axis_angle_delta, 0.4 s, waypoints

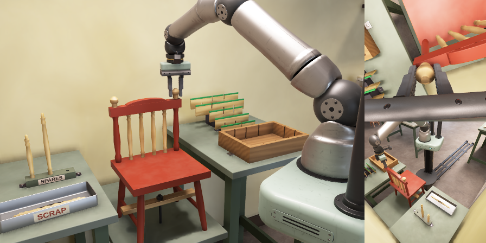R 685 -119 283, 0 0 -100, 59 81 0, 28. Base. Camera -215 820 585, 65 -70 -30, -74 -68 -1

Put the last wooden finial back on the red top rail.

position: 0.0 0.1 -0.2; rotation: 0.01 -0.01 -1.00 47.7; gripper: 0.0
base: 0.0 0.0 0.0
